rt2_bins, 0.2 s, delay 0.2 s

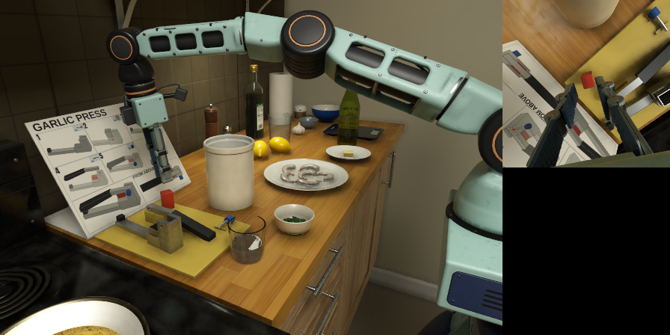R 688 85 108, -5 -13 -99, -89 47 -1, 32. Base. Camera 132 638 401, 46 -81 -36, -87 -49 -2

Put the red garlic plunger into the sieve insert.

0 127 128 116 127 129 130 195 128 128 128
